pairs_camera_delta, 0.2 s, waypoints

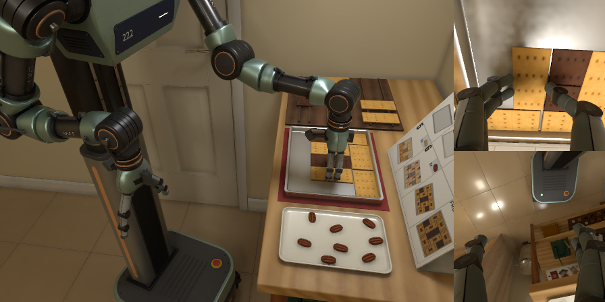R -199 140 857, 6 78 62, 44 -58 69, 126, tips 0 -75 146, 12 74 147, -12 74 147. L 300 50 1024, 6 78 62, 18 -62 76, 46, tips 0 32 145, 12 -31 146, -12 -31 146. Base. Camera 728, -6 -78 -62

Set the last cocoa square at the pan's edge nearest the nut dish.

R: thumb thumb_x=+0 thumb_y=+0 thumb_z=+0 index index_x=+0 index_y=+0 index_z=+0 middle middle_x=+0 middle_y=+0 middle_z=+0 | L: position x=-1 y=-8 z=-6 rotation rx=-0.1 ry=+0.0 rz=+0.0 grip=+1 thumb thumb_x=+0 thumb_y=+0 thumb_z=+0 index index_x=+0 index_y=+0 index_z=+0 middle middle_x=+0 middle_y=+0 middle_z=+0 | base forward=+0 left=+0 turn_left=+0.0
